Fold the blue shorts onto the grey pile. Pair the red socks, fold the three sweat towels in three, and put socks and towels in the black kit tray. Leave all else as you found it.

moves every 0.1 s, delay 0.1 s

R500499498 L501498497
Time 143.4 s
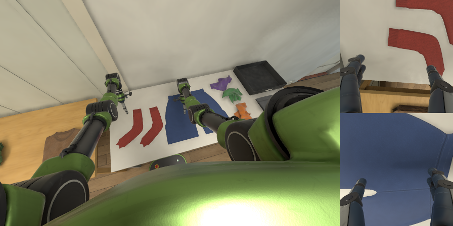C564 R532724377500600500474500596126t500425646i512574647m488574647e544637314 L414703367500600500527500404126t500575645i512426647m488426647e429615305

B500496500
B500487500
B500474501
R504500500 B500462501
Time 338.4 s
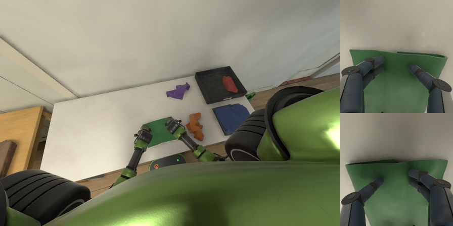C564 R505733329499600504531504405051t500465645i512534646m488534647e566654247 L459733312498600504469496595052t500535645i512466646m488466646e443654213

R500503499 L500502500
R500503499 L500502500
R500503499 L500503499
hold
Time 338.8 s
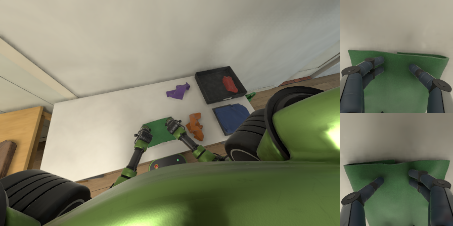C564 R505734329499600504530504405051t500465645i512534646m488534647e566654248 L459734312498600504469496595052t500535645i512466646m488466646e443654214

Lt500500501
Rt500500501 Lm500500501
Li500500501
Ri500501501
hold
Rt500504500i500496500m500496500 Lt500495500i500504500m500504500
R501502500t500505500i500495500 Li500505500m500505500
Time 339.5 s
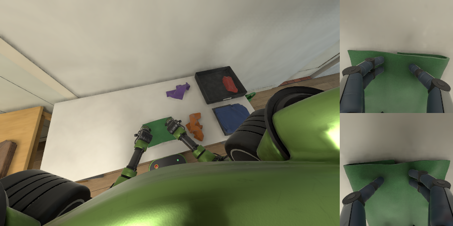C564 R505734329499600504531504405051t500465646i512534647m488534646e566654248 L458734312498600504469496595052t500535646i512466647m488466647e443654214

Rt500505500i500495500m500495500 Lt500494500i500505500m500505500
Rt500506500i500495500m500495500 L500502500t500494500i500505500m500505500
Rt500506500i500495500 Lt500494500i500505500m500505500
R501503499t500506499i500495500m500496500 Lt500494500i500505500m500505500
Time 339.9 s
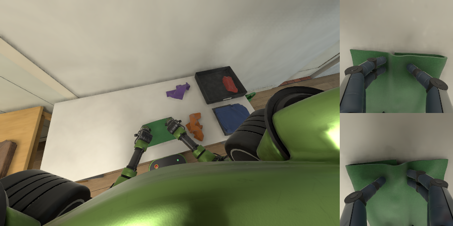C564 R505734329499600504531504405042t500470646i512529647m488529646e566654248 L459734312498600504469496595042t500530646i512471647m488471647e443654214

Rt500506499i500495500m500496500 Lt500494500i500505500m500505500
Rt500506500i500495500m500496500 Lt500494500i500505500m500505500
Ri500495500m500496500 Lt500494500i500505500m500505500
Rt500504500i500495500m500496500 Lt500494499i500505500m500505500
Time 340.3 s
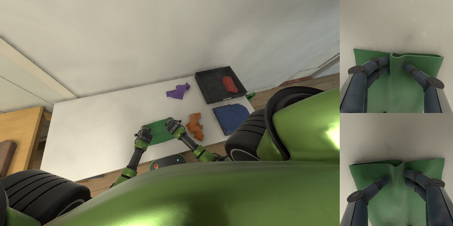C564 R505735329499600504530504405031t500476645i512524646m488525646e565654248 L459734313498600504469496595030t500523646i512476647m488476647e443654214

Rt500505500i500495500m500496500 L500503499t500494499i500505500m500505500
Rt500505500i500495500m500496500 Lt500494500i500505500m500505500
Rt500505500i500495500m500496500 Lt500495500i500505500m500505500
Rt500503500i500495500m500496501 L499502498t500495500i500506500m500505500
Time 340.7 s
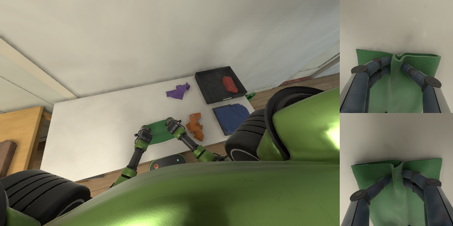C564 R505734329499600504530505405023t500479646i512519647m488521646e566654248 L459734313498600504469496595020t500518646i512480647m488481647e443654214

Rt500500499i500495500m500496501 Lt500500499i500506500m500505500
Ri500495500m500495500 Li500506500m500505500
Ri500494500m500494500 Lt500501500i500506500m500505500
Rt500500501i500494499m500494499 Li500506500m500506500
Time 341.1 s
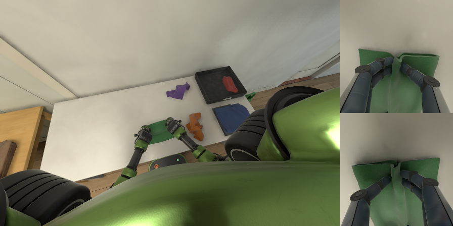C564 R505734329499600504530504405020t500479645i512515647m488518647e566654248 L458734313498600504469496595014t500517645i512486647m488486647e443654214

Ri500493499m500494499 Lt500501500i500506499
R500502500i500493499m500494499 Li500507499m500506499
L500503500i500507499m500507499
Rt500500499i500495500m500495500
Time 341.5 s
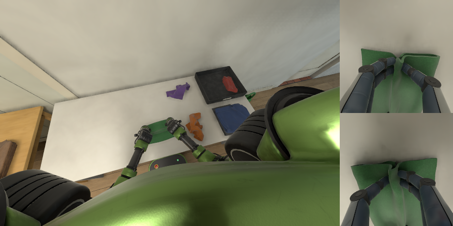C564 R505734329499600504530504405016t500478646i512510647m488513647e566654248 L458734313498600504469496595011t500518645i512491647m488490647e443654214

Ri500495500m500495500 Lt500500501i500507499m500506499
R501503499i500495500m500495500 Li500507499m500506499
Ri500494500m500495500 L499502499i500502499m500506500
Rm500495500 Lt500498499i500503498m500502499
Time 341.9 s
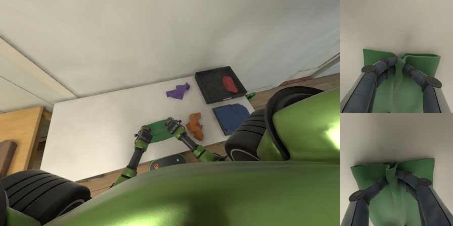C564 R505734329499600504530504405012t500478645i512505647m488508647e566654248 L459734313498600504469496595009t500520646i512494648m488494647e443654214

R500503500t500500501m500495500 L499502500t500488496i500510496m500508496
Ri500496499m500494500 Lt500480491i500517492m500515492
Rt500509497i500491496m500494497 Lt500474488i500521489m500519490
Rt500518493i500484492m500487493 L500502499t500477489
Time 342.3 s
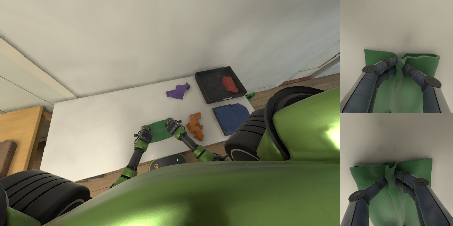C564 R505734329499600504530504405009t500477646i512503648m488504647e566654248 L458734313498600504469496595005t500517645i512496647m488496647e443654214

Rt500525489i500480489m500483490 Lt500478490
L500502499
hold
L499503499
hold
R501503500
L500502499
hold
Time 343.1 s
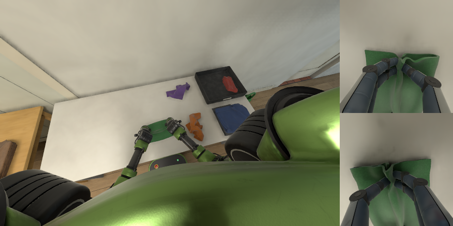C564 R505735329499600504530504405003t500480644i512500646m488501646e565654248 L458735313498600504469495595003t500517644i512496647m488497646e443654214

hold
hold
L499503500
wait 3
R501494499 L500493499
R501484499 L500482499
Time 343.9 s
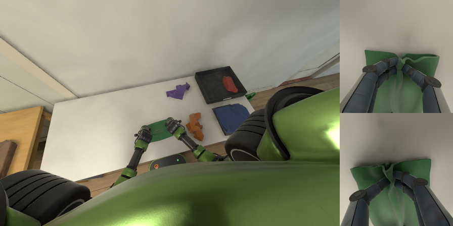C564 R505735329499600504530504405003t500480644i512500646m488501646e565654248 L458734313498600504469495595003t500517644i512496647m488497646e443654214

R500471500 L500470499
R500462500t500521491 L500462500
R500458500 L500458500
R500457500 L499456501
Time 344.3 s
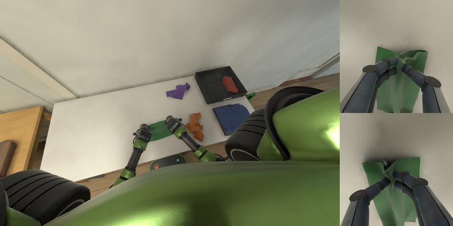C564 R505725329499600504530504405003t500481644i512500646m488501646e567654246 L459724312498600504469496595003t500516644i512496647m488497646e443653211

R499457503 L499457504
R498457506 L498458508
R497459511500500500500 L497460513
R496462515 L495461518
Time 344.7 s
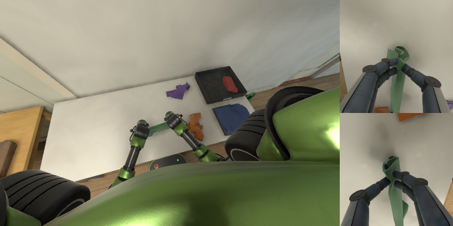C564 R505709330499600504530504405003t500481644i512500646m488501646e567653246 L458709314498600504469496595003t500516644i512496647m488497646e443653211

R494465520501501500500 L493465523501501500500
R493469524 L492469528
R493473528501502500500 L491474532
R492477531501503501500 L491477535501500501500
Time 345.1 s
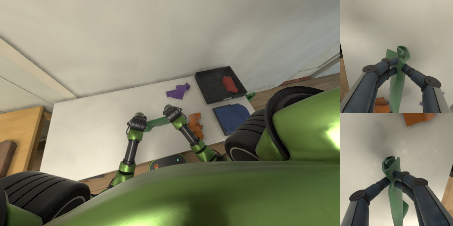C564 R503698338499600505530505405003t500481644i512500646m488501646e563655250 L455697323499600505470495595003t500516644i512496647m488497646e445655218

R491481534502504501500 L490481537502500501500
R491485534502504501500 L490485537
R492488532502503500500 L490489535502501500500
R493491528502503500500 L491491531502501500500
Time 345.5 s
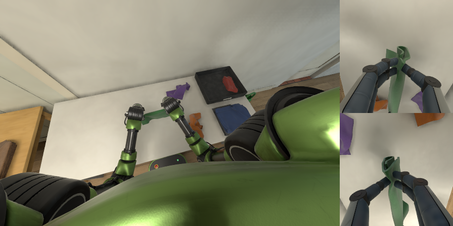C564 R500691349498600507525507404003t500481644i512500646m488501646e555655259 L452691336498600506470493595003t500516644i512496647m488497646e448655230

R494494522 L493494525i500519490
R495496516502502501500 L495496518
R497498509 L497498510
L499499503501500501500
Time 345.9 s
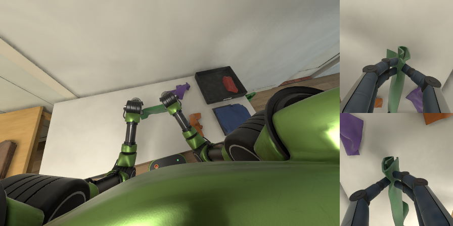C564 R498689357498600508523508403003t500481644i512500646m488501646e551655266 L450689344498600507471492595003t500516644i512496647m488497646e449655239

hold
hold
L500499499
hold
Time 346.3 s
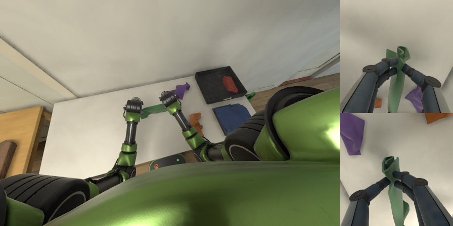C564 R497689358498600509523509403003t500481644i512500646m488501646e550655266 L449689345497600508471491595003t500516644i512496647m488497646e449655240

hold
hold
hold
B500499500
B501494500
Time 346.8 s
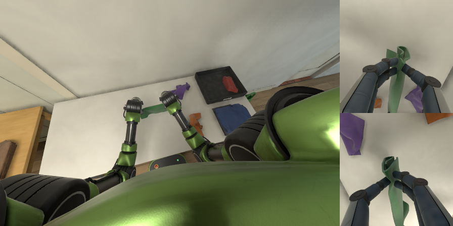C564 R497689358498600509523509403003t500481644i512500646m488501646e550655266 L449689345497600508471491595003t500516644i512496647m488497646e449655240

B502486500
B502478500
L504499501500500500500 B503471500
B504464499
